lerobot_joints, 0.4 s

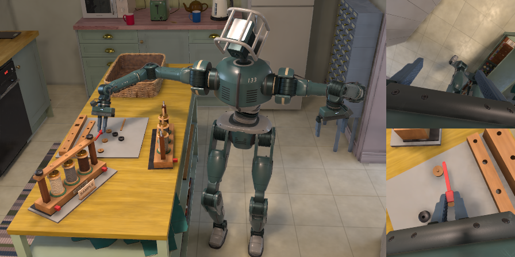R joints 107 111 -107 82 -79 62 -34, 325 -677 80, 51 2 -86, 4 -100 0, 15. L joints 114 97 -87 120 -79 115 -125, 288 441 220, 0 1 -100, 48 -87 -1, 110. Torso joints 409. Base. Camera 1920 332 1179, -81 -26 -52, -29 96 -3
{"right_j1.pos": 106.8, "right_j2.pos": 110.9, "right_j3.pos": -107.0, "right_j4.pos": 82.4, "right_j5.pos": -79.0, "right_j6.pos": 61.9, "right_j7.pos": -34.1, "right_grip.pos": 13, "left_j1.pos": 114.3, "left_j2.pos": 96.5, "left_j3.pos": -87.1, "left_j4.pos": 119.8, "left_j5.pos": -78.9, "left_j6.pos": 114.8, "left_j7.pos": -125.5, "left_grip.pos": 100, "t1.pos": 409.0, "forward.pos": 0.0, "left.pos": 0.0, "turn_left.pos": 0.0}

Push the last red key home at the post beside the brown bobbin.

{"right_j1.pos": 106.2, "right_j2.pos": 111.5, "right_j3.pos": -106.6, "right_j4.pos": 84.4, "right_j5.pos": -80.0, "right_j6.pos": 61.1, "right_j7.pos": -31.1, "right_grip.pos": 7, "left_j1.pos": 114.3, "left_j2.pos": 96.6, "left_j3.pos": -87.1, "left_j4.pos": 119.8, "left_j5.pos": -78.9, "left_j6.pos": 114.7, "left_j7.pos": -125.5, "left_grip.pos": 100, "t1.pos": 409.0, "forward.pos": -0.1, "left.pos": 0.0, "turn_left.pos": 0.0}
